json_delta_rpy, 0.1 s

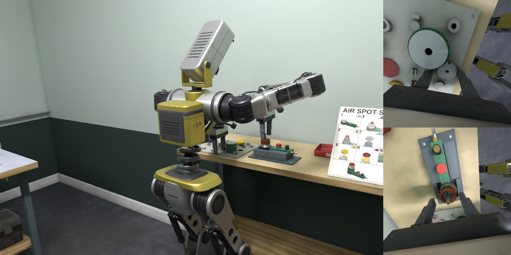R 388 -123 109, 0 0 -100, -100 -6 0, 58. L 307 105 15, 0 0 -100, -100 -6 0, 58. Base. Camera -975 -908 536, 71 67 -23, 67 -74 -6

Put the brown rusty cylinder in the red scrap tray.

{"right": {"position": {"x": -0.4, "y": 0.6, "z": -3.5}}}
